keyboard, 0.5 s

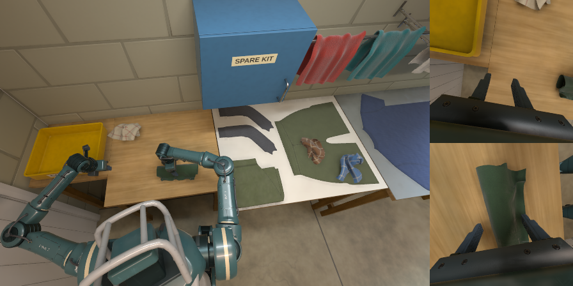R -198 1025 416, 13 99 2, 10 1 -99, 84. L -550 946 369, -3 97 25, 99 0 10, 45. Base. Camera 1080, 2 87 49, 100 -2 0

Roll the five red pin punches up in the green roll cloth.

R> d1 f26 k1 j7
